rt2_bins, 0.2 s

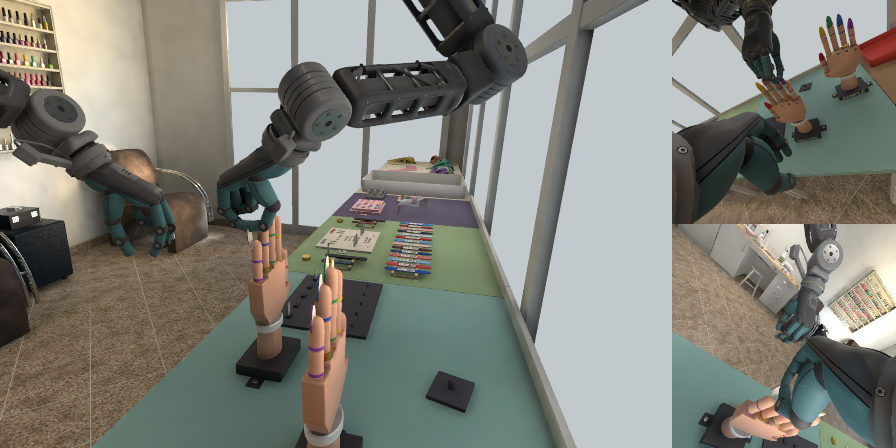R 8 7 244, 13 -13 -98, 89 46 6, 0, tips 18 38 106, 19 51 107, 7 45 63, -11 43 55. L 150 122 204, -1 -2 -100, 49 87 -2, 24, tips 15 -27 124, 24 -67 125, 6 -67 125, -10 -40 66. Camera -503 283 425, 72 -63 -28, -66 -75 2

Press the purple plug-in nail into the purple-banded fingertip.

0 128 128 128 130 126 128 255 128 128 128 128 128 128 128 128 128 128 128 128 128 128 128 128 128 128 190 128 128 128 128 128 128 128 128 128 128 128 128
